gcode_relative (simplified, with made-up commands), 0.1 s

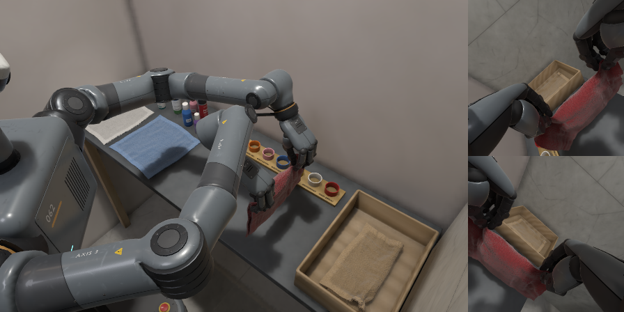R 526 77 218, -1 -1 -100, 77 -64 0, 0, tips 18 45 120, 25 60 125, 6 62 125, -13 53 121. L 641 194 215, -2 1 -100, -63 78 2, 0, tips 17 -46 121, 25 -59 125, 6 -56 124, -13 -51 120. Base. Camera 465 -453 933, 1 69 -72, 100 -6 -4

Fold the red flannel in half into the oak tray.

T1 G91 G1 X-0.3 Y0.2 Z3.6
T2 G91 G1 X-0.1 Y-0.2 Z3.7
